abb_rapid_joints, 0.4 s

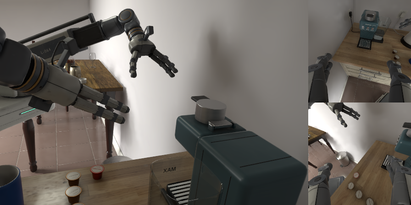R joints 15 106 208 60 -106 13, 654 -122 243, 8 84 -53, 99 -13 -6, 126, tips 0 -75 146, 12 74 147, -12 74 147. L joints 16 113 87 40 -77 43, 658 188 251, 65 -47 -60, -57 -82 2, 126, tips 0 75 145, 12 -74 147, -12 -74 147. Torso joints 600. Camera 945 -504 423, -35 87 -34, 92 40 7
T_ROB_R: MoveAbsJ [15.2,106.1,208.4,60.4,-106.4,12.9], vmax, fine, tool0;
T_ROB_R: g_MoveTo 126.1;
T_ROB_R: Set_thumb [0.0,-74.9,145.6];
T_ROB_R: Set_index [11.5,73.6,146.7];
T_ROB_R: Set_middle [-11.5,73.6,146.7];
T_ROB_L: MoveAbsJ [16.4,112.9,86.6,40.4,-77.0,43.3], vmax, fine, tool0;
T_ROB_L: g_MoveTo 126.1;
T_ROB_L: Set_thumb [0.0,75.2,145.4];
T_ROB_L: Set_index [11.5,-74.1,146.5];
T_ROB_L: Set_middle [-11.5,-74.1,146.5];
Set_torso [600.3];

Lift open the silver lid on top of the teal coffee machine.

T_ROB_R: MoveAbsJ [15.2,105.7,206.7,60.4,-106.2,12.6], vmax, fine, tool0;
T_ROB_L: MoveAbsJ [16.4,112.5,85.6,40.5,-76.7,43.0], vmax, fine, tool0;
Set_torso [642.3];
